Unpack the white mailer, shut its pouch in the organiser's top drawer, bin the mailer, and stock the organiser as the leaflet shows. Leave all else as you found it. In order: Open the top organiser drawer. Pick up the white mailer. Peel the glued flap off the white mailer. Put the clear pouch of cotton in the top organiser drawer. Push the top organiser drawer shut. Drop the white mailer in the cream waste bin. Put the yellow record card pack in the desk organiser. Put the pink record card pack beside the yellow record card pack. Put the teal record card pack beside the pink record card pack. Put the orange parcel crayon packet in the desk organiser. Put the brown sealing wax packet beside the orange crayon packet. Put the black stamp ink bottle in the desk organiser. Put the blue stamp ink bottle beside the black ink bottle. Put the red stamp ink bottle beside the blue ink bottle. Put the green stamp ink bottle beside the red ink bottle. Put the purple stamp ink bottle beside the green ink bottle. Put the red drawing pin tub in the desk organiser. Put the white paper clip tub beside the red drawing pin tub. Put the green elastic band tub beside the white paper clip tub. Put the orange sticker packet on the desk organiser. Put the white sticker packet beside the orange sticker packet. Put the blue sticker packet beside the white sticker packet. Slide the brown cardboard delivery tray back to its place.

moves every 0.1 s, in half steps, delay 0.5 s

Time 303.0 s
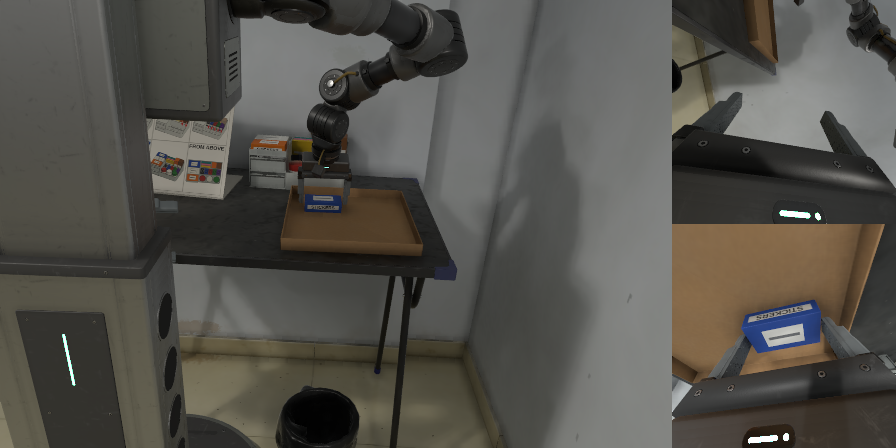C524 R499612536499597526400500495099e551513501 L438592439594509533519406471110e316576441

hold
hold
R500484500500500500497
R497456501
R490422508
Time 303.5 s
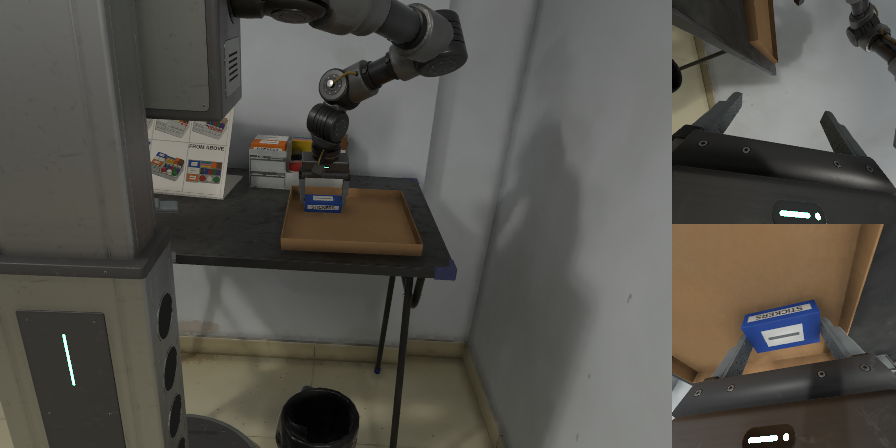C524 R499612536499597526400500495093e551513501 L438592439594509533519406471110e316576441

R482396517e492434523
R468390532500502500500
R451398550500504500500
R438418567
R428436582498504499500
